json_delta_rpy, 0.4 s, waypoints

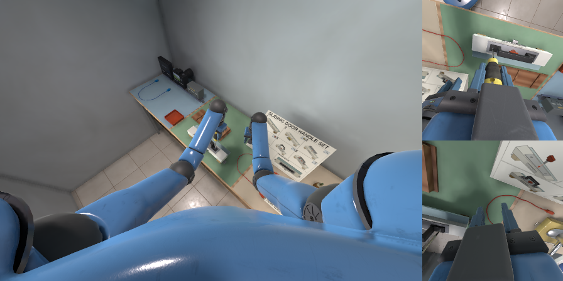R 540 -300 894, 0 0 -100, -33 -94 0, 40. L 539 -81 1002, -1 0 -100, 74 67 0, 33. Base. Camera 97 -7 1684, 51 -5 -86, -10 -100 0

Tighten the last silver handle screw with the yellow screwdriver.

{"right": {"position": {"x": 0.4, "y": 0.2, "z": 0.0}}, "left": {"position": {"x": 0.1, "y": -0.5, "z": -6.4}, "rotation": {"roll": -0.1, "pitch": 0.1, "yaw": -19.0}, "grip": 0.24}, "base": {"forward": 0.0, "left": -0.4, "turn_left": 0.0}}
